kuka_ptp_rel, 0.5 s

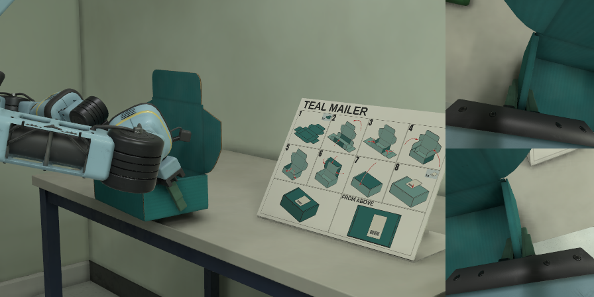R joints 106 28 -82 101 51 -83 66, 592 -92 827, 47 4 -88, 12 -99 2, 9. L joints 102 36 -78 110 47 -90 78, 567 152 825, 47 5 -88, 12 -99 1, 9. Torso joints 344. Base. Camera -48 -1476 1235, 47 86 -18, 88 -48 -1

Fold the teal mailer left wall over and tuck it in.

R: PTP_REL {A1 0.31, A2 4.71, A3 -0.52, A4 5.37, A5 -0.25, A6 -2.08, A7 5.27}
R: GRIP(0.9)
L: PTP_REL {A1 0.87, A2 -3.66, A3 -0.59, A4 -2.25, A5 0.28, A6 1.09, A7 -3.17}
L: GRIP(0.1)
SET_torso({t1 0.9})
